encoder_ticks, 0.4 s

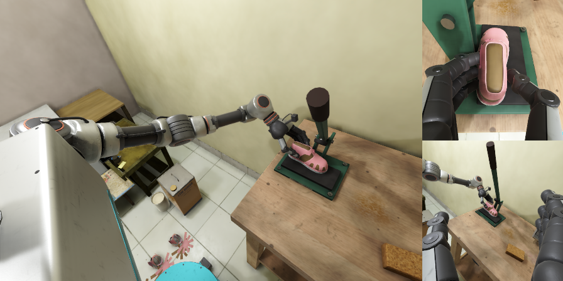R joints 7 27 63 131 -66 98 -134, 319 -366 404, 65 75 -7, 72 -59 38, 126, tips 0 -75 145, 23 74 147, 0 74 147, -23 74 147. L joints 54 10 -37 36 -90 67 -172, 739 34 69, 15 -81 -57, -98 -19 1, 38, tips 0 29 145, 23 -22 147, 0 -27 147, -23 -27 146. Torso joints 718. Base. Camera 243 -209 674, 32 62 -72, 81 -57 -14
2129,2358,2763,3537,1295,3162,520,126,0,-75,145,23,74,147,0,74,147,-23,74,147,2661,2166,1623,2460,1030,2814,88,38,0,29,145,23,-22,147,0,-27,147,-23,-27,146,718,0,0,2048

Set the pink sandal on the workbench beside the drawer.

2129,2358,2764,3538,1296,3162,520,126,0,-75,145,23,74,147,0,74,147,-23,74,147,2659,2171,1621,2478,1028,2815,102,21,0,3,135,23,-9,143,0,-14,143,-23,-13,143,718,0,0,2048
